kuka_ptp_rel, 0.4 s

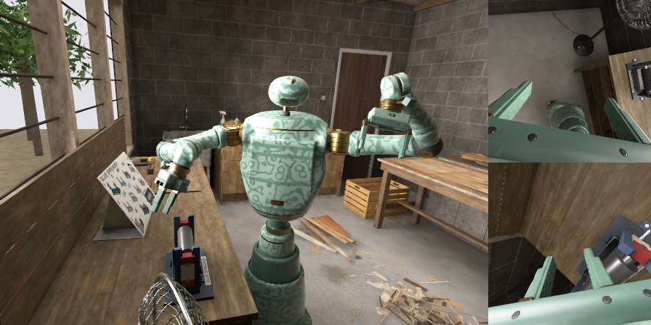R joints 76 50 -63 103 95 -125 13, 554 -333 223, 39 -29 -87, -86 23 -46, 44. L joints 103 71 -47 120 -132 143 1, 378 329 442, 40 -13 -91, 5 -99 16, 110. Torso joints 369. Base. Camera 1276 107 616, -94 -22 -27, -24 97 4

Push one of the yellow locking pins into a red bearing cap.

R: PTP_REL {A1 -1.95, A2 10.59, A3 1.08, A4 5.76, A5 0.63, A6 2.08, A7 12.18}
